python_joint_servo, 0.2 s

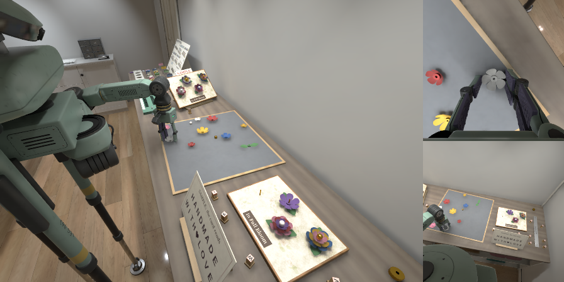R joints -108 97 75 132 75 96 108, 485 221 890, 0 0 -100, -72 70 0, 45. Torso joints 618. Base. Camera 397 -567 1406, 29 76 -58, 92 -38 -4
arm.servo_j([-1.877, 1.689, 1.312, 2.309, 1.305, 1.679, 1.878])
arm.gripper.move(0.045)
torso.move(0.618)
base.move(0.000, 0.000, 0.000)

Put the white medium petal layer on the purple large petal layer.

arm.servo_j([-1.876, 1.701, 1.288, 2.300, 1.280, 1.690, 1.880])
